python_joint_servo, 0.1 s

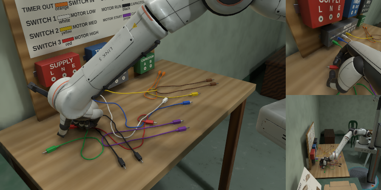R joints -61 67 63 137 -62 -7, 583 598 6, 34 33 -88, 70 -71 0, 10, tips 24 45 154, 25 89 157, 9 62 105, -14 57 94, -30 55 85. Torso joints 576. Base. Camera -145 654 497, 79 -37 -48, -44 -90 -4
arm.servo_j([-1.065, 1.178, 1.107, 2.391, -1.077, -0.125])
arm.gripper.move(0.010)
arm.move_thumb(0.024, 0.045, 0.154)
arm.move_index(0.025, 0.089, 0.157)
arm.move_middle(0.009, 0.062, 0.105)
arm.move_ring(-0.014, 0.057, 0.094)
arm.move_little(-0.030, 0.055, 0.085)
torso.move(0.576)
base.move(0.000, 0.000, 0.000)

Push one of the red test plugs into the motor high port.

arm.servo_j([-1.066, 1.191, 1.098, 2.388, -1.074, -0.121])
arm.move_thumb(0.024, 0.044, 0.154)
arm.move_index(0.025, 0.089, 0.156)
arm.move_ring(-0.014, 0.057, 0.093)
arm.move_little(-0.030, 0.055, 0.084)
